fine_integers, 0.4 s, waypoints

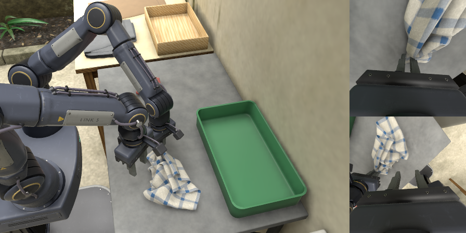R 369 -207 993, 0 0 -100, -70 -71 0, 40. L 460 -40 833, -3 -1 -100, -87 -49 3, 12. Base. Camera 357 -705 1714, 16 67 -73, 97 -23 0
36894,-20713,99303,-29014,11935,-8,3984,46023,-4020,83321,26858,-15792,-262,1175,0,0,0

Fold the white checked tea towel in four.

36941,-20711,99302,-29017,11939,-2,3984,45542,-4116,83065,26552,-15617,-612,595,4,1,0
